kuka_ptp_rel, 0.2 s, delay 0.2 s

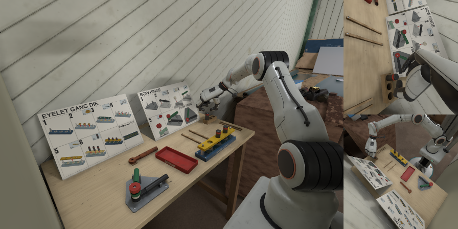R joints 47 50 61 27 69 -140, 677 -467 90, 25 -25 -93, 71 71 0, 18, tips 24 39 154, 24 95 156, 9 62 105, -14 57 94, -31 55 85. Torso joints 510. Base. Camera 52 484 546, 66 -64 -39, -71 -71 -2

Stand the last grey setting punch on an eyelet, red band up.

PTP_REL {A1 0.03, A2 0.93, A3 -0.01, A4 0.54, A5 -0.48, A6 -0.85}
GRIP(17.9)
